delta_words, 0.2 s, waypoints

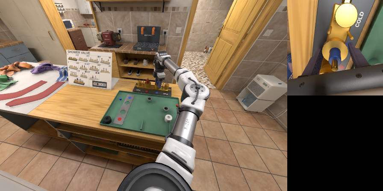R 117 451 640, 1 100 1, 26 1 -97, 58. Base. Camera 1380, 0 67 74, 100 0 0

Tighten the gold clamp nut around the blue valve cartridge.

R right 0 ccw 26 tipright 1 B500500500
